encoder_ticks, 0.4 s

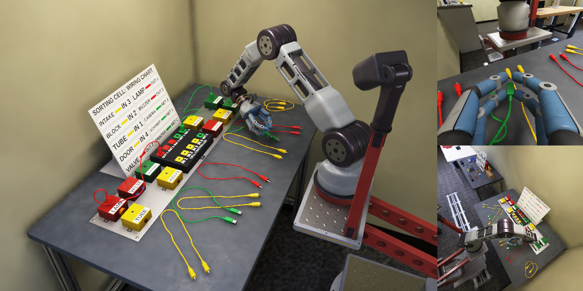R joints 29 52 92 -2 101 -91, 639 -195 68, -80 41 -43, 46 89 -1, 5, tips 18 -10 147, 18 11 146, -18 13 148, -18 -13 148. Torso joints 345. Base. Camera 270 1028 930, 35 -72 -60, -91 -42 -2
2378,2640,3090,2027,3196,1017,5,18,-10,147,18,11,146,-18,13,148,-18,-13,148,345,0,0,2048

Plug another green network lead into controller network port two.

2361,2541,3122,2074,3126,1140,5,18,-10,147,18,11,147,-18,2,143,-18,-1,143,345,0,0,2048
